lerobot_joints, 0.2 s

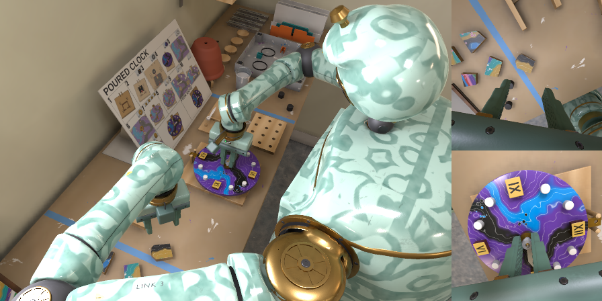R joints 72 38 -88 119 100 -107 14, 376 -129 74, 0 0 -100, 98 19 0, 15. L joints 94 47 -97 129 113 -102 80, 364 172 157, 1 0 -100, -56 -83 -1, 50. Torso joints 336. Base. Camera 79 463 867, 31 -59 -75, -84 -54 9
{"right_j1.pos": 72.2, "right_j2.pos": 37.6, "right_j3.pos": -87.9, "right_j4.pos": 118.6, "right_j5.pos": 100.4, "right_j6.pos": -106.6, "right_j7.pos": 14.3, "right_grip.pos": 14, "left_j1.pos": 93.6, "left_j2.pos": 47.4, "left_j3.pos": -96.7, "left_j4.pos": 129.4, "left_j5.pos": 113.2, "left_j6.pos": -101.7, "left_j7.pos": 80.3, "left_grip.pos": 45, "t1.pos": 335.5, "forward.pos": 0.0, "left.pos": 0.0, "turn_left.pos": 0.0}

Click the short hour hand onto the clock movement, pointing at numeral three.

{"right_j1.pos": 72.1, "right_j2.pos": 37.5, "right_j3.pos": -88.0, "right_j4.pos": 118.5, "right_j5.pos": 100.2, "right_j6.pos": -106.5, "right_j7.pos": 14.3, "right_grip.pos": 5, "left_j1.pos": 93.6, "left_j2.pos": 47.4, "left_j3.pos": -96.7, "left_j4.pos": 129.4, "left_j5.pos": 113.2, "left_j6.pos": -101.7, "left_j7.pos": 80.3, "left_grip.pos": 45, "t1.pos": 335.5, "forward.pos": 0.0, "left.pos": 0.0, "turn_left.pos": 0.0}
